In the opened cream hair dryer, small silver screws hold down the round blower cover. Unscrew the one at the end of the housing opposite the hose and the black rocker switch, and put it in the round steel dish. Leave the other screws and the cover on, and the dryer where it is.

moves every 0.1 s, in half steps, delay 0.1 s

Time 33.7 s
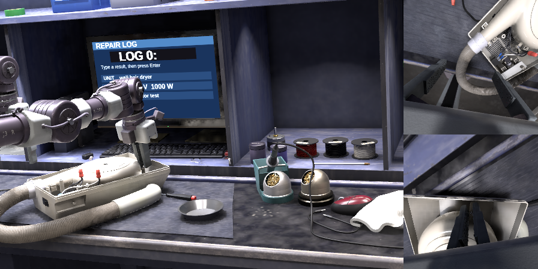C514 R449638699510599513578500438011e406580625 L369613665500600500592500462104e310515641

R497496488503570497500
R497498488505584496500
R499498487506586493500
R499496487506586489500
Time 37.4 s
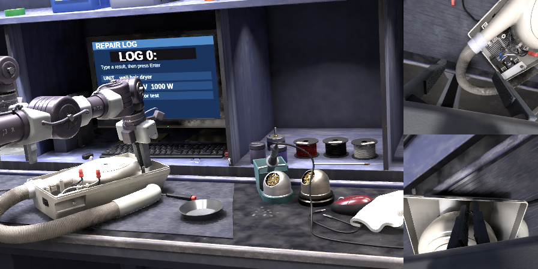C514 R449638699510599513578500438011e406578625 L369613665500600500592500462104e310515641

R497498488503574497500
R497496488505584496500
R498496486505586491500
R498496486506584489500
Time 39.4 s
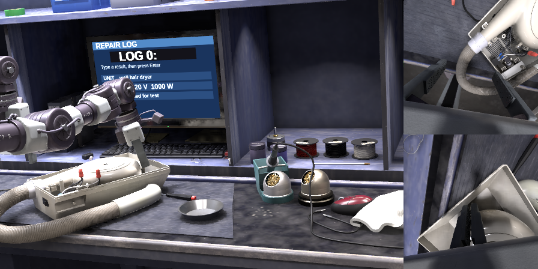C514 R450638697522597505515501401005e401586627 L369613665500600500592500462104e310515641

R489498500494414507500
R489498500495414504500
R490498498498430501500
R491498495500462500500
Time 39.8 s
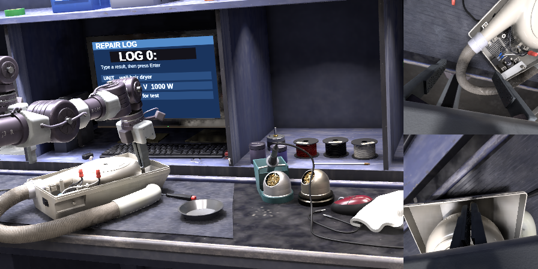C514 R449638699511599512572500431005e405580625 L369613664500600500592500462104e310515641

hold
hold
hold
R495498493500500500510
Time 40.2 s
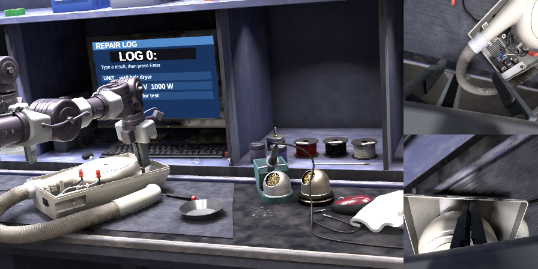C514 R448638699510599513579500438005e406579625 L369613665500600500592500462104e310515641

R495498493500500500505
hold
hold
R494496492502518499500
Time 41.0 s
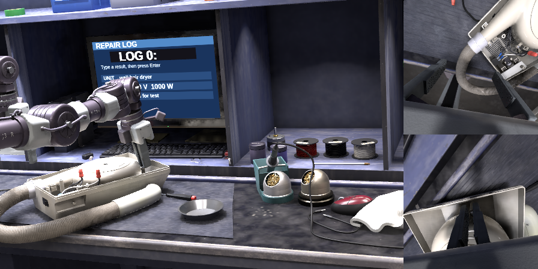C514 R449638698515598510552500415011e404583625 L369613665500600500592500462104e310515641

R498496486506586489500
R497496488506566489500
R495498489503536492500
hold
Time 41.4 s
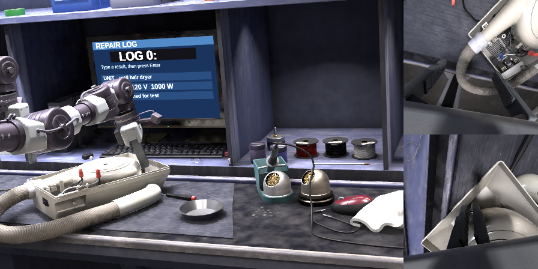C514 R450638697525597503503502400011e400586627 L369613665500600500592500462104e310515641

hold
hold
R496496495500498500489
hold
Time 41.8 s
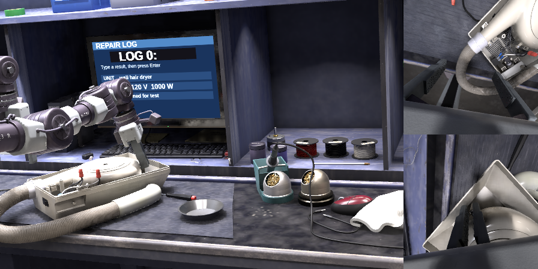C514 R450638697526597502501502400011e400586627 L369613664500600500592500462104e310515641

hold
hold
hold
hold
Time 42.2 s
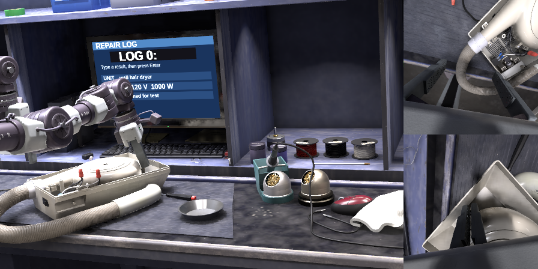C514 R450638697525597502502502400005e400586627 L369613664500600500592500462104e310515641

R494496496500496500500
R493496499498468505500
R491498500496436511500
R492498501496418511500
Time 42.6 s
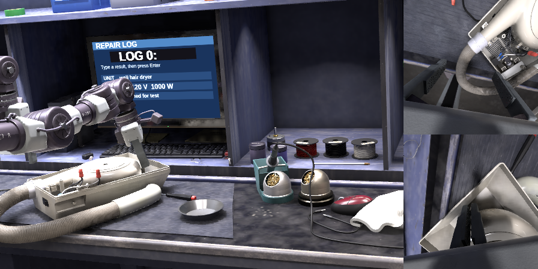C514 R450638697523597504516501401005e401585627 L369613665500600500592500462104e310515641

R491498500495416509500
R489496500495414504500
R488496498497418503500
R490496498498446501500
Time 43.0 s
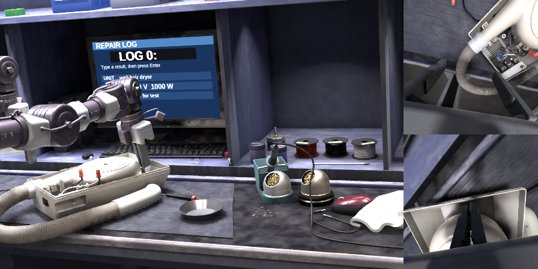C514 R449638698513599511567500426005e405583625 L369613665500600500592500462104e310515641

R493496494500476500500
hold
hold
hold
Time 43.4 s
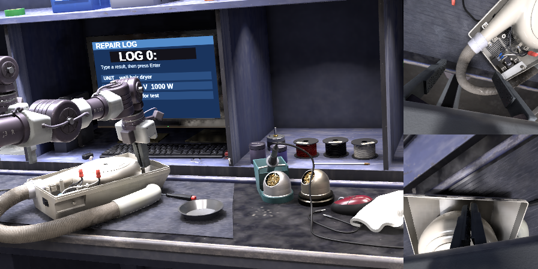C514 R448638699510599513579500438005e406580625 L369613665500600500592500462104e310515641

R495496493500500500510
R495496493500500500505
hold
hold
R494498492500518500500
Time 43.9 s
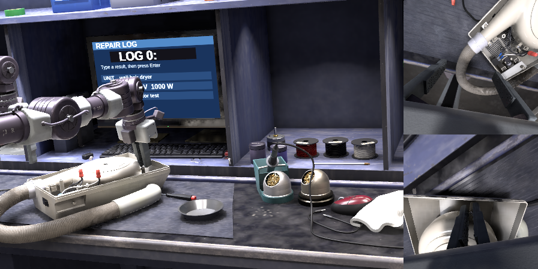C514 R449638699510599513579500438011e406578625 L369613665500600500592500462104e310515641

R495498489501550497500
R496496486503574497500
R496496486504584494500
R499496487505586491500
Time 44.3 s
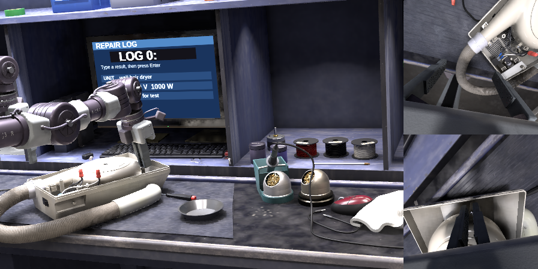C514 R449638698514598510558500419011e404583625 L369613665500600500592500462104e310515641

R499496487506586489500
R497496488506566489500
R496496491503534492500
hold
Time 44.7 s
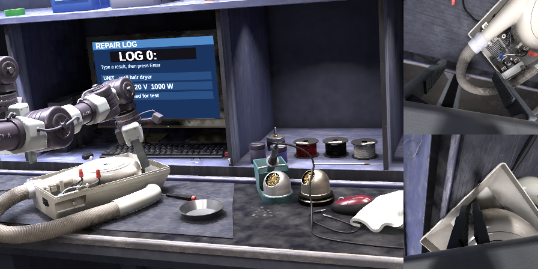C514 R450638697523597504510502401011e400585627 L369613665500600500592500462104e310515641

hold
hold
R495496493500500500489
hold
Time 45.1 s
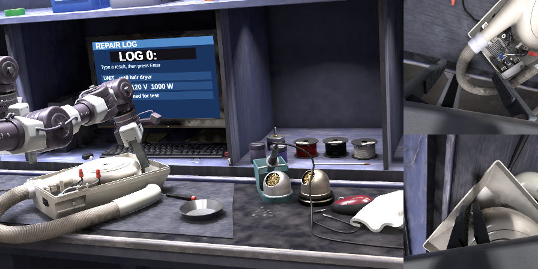C514 R450638697525597503502502400011e400585628 L369613664500600500592500462104e310515641

hold
hold
hold
hold
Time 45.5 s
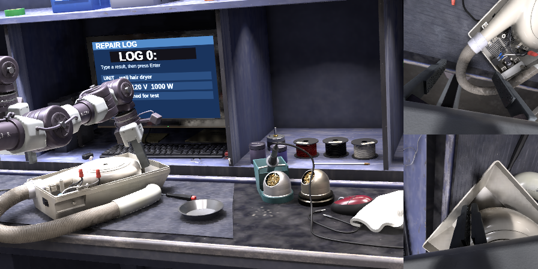C514 R450638697525597502501502400006e400585628 L369613664500600500592500462104e310515641

R494496496500494500500
R493496499498466505500
R491496500496436511500
R490496502496418511500
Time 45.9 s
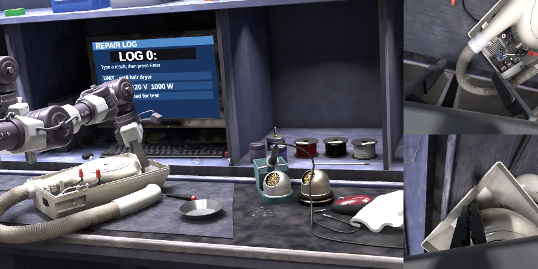C514 R450638697524597503509501400005e400585627 L369613664500600500592500462104e310515641

R489496500494414507500e522470490
R489496500495414504500e519456494
R488496498497418503500e518454497
R489496496499446503500e510472498
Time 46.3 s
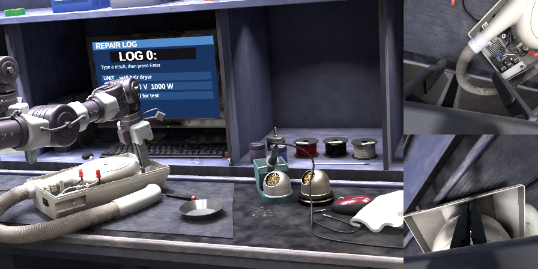C514 R449638698514598510562500421005e405582625 L369613664500600500592500462104e310515641

hold
R495496493500496500500
hold
hold
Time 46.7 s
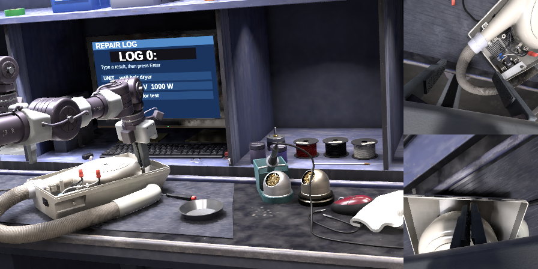C514 R448638699510599512579500438005e406579625 L369613665500600500592500462104e310515641

hold
R494496492500500500510
R494496492500500500505
hold
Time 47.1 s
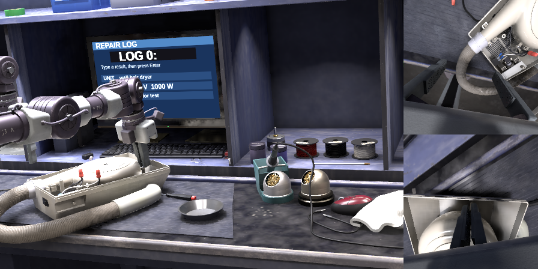C514 R448638699510599513579500438007e406578625 L369613665500600500592500462104e310515641

hold
R494496492502518499500
R496496491503550497500
R497498488503574497500
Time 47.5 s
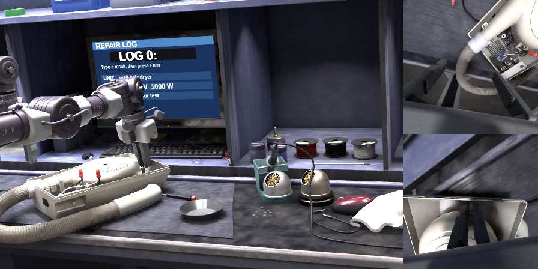C514 R449638699510599512576500435011e406579625 L369613665500600500592500462104e310515641

R497498488504584494500
R498496486505586491500
R496496486506584489500
R497496488506566489500
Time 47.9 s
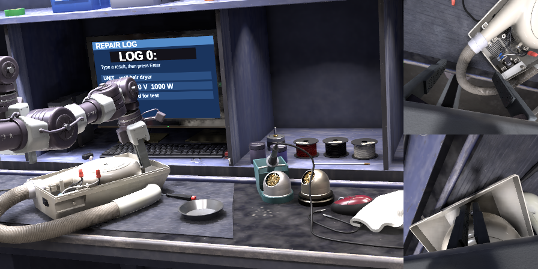C514 R449638698519598507531500405011e402585626 L369613665500600500592500462104e310515641

R496496491503536492500
hold
hold
hold
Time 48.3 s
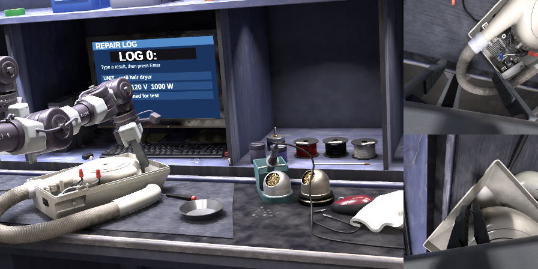C514 R450637697526597503501503400011e400586627 L369613665500600500592500462104e310515641

hold
R495498493500500500489
hold
hold
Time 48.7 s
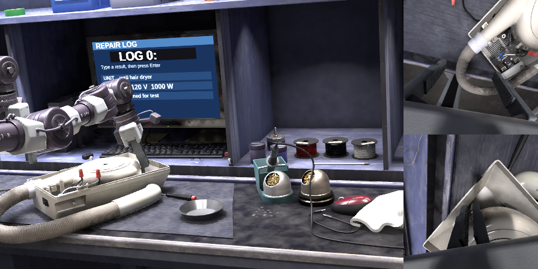C514 R450637697526597503501502400011e400586627 L369613665500600500592500462104e310515641

hold
hold
hold
R494496496500494500500
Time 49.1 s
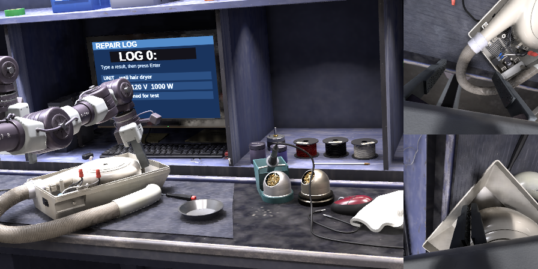C514 R450638697525597502501502400005e400586627 L369613664500600500592500462104e310515641

R493496499498466505500
R491496500496436511500
R492496501494420511500
R491496500494416507500
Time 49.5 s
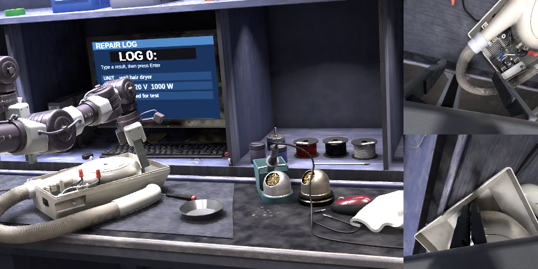C514 R449638697520598507529501404005e402586626 L369613665500600500592500462104e310515641

R489496500495412504500
R488496498497418503500
R490496498499446503500
hold
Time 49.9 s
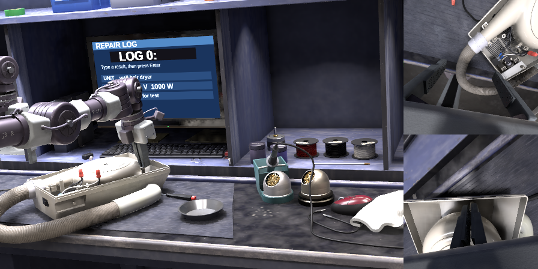C514 R448638699512599512572500431005e405581625 L369613664500600500592500462104e310515641

hold
hold
R495496493500500500510
R495496493500500500505
